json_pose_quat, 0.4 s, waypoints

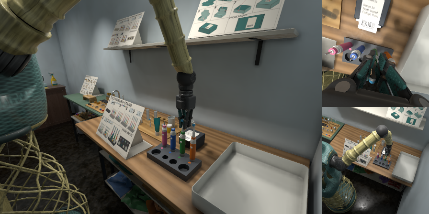R 600 -590 1010, 0 0 -100, -10 -100 0, 11. Base. Camera 7 -945 1335, 72 62 -32, 65 -76 -2
{"arm": {"position": [0.600, -0.590, 1.010], "rotation": [0.000, -0.999, 0.049, -0.002], "gripper": 0.011}, "base": [0.000, 0.000, 0.000]}

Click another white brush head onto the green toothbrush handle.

{"arm": {"position": [0.600, -0.589, 1.006], "gripper": 0.024}}
